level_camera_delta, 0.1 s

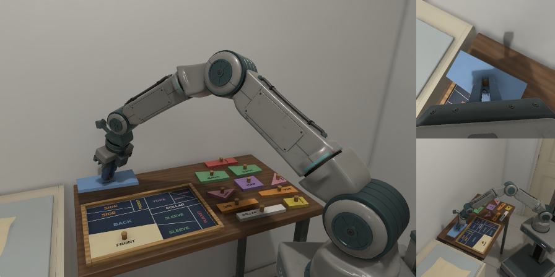R -313 465 863, -36 90 23, 53 0 85, 14. Base. Camera 554, 1 36 93, 100 -2 0

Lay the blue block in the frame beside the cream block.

R532501444499502499486 B500500500
